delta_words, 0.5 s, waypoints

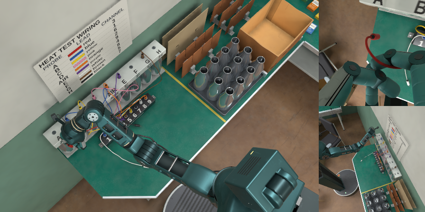R -348 1204 341, -27 95 -13, 85 30 44, 13, tips 0 29 105, 6 4 132, -6 4 133. Base. Camera 1505, 1 92 39, 100 -1 0

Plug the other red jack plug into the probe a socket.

R right 9 up 5 near 10 tipaway 1 ccw 6 tipright 2 close 13t500500500i491494492m509495492 B500500500
